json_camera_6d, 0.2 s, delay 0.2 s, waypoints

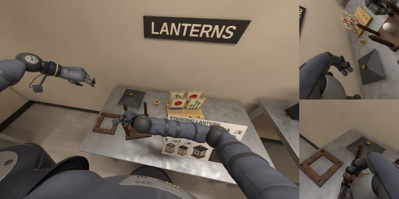R -151 139 587, -47 62 63, -17 -76 62, 15, tips 15 31 124, 23 61 125, 6 61 125, -10 41 58, -21 38 54. L -367 -88 581, -3 25 97, -100 7 -5, 50, tips 15 -14 124, 23 -80 125, 6 -79 125, -10 -40 66, -21 -39 60. Base. Head 12 50. Camera 763, 0 -64 -77
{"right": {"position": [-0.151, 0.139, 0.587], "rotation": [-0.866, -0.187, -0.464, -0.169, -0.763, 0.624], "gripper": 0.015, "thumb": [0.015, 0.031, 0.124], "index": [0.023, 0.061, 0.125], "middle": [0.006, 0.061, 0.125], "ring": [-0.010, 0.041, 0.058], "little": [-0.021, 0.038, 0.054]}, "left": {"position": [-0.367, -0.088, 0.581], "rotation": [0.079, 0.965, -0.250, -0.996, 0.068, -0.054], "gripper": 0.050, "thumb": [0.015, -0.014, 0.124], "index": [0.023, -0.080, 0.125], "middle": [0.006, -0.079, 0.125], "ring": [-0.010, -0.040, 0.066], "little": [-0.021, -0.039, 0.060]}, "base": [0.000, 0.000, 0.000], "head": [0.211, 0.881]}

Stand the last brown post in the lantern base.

{"right": {"position": [-0.150, 0.144, 0.593], "rotation": [-0.867, -0.188, -0.461, -0.166, -0.764, 0.624], "gripper": 0.001, "thumb": [0.016, 0.044, 0.121], "index": [0.023, 0.054, 0.124], "middle": [0.005, 0.054, 0.123], "ring": [-0.010, 0.042, 0.057], "little": [-0.020, 0.039, 0.054]}, "left": {"position": [-0.367, -0.088, 0.581], "rotation": [0.064, 0.966, -0.251, -0.998, 0.055, -0.044], "gripper": 0.050, "thumb": [0.015, -0.015, 0.124], "index": [0.024, -0.080, 0.125], "middle": [0.006, -0.079, 0.125], "ring": [-0.010, -0.040, 0.065], "little": [-0.021, -0.039, 0.060]}, "base": [0.000, 0.000, 0.001], "head": [0.209, 0.881]}
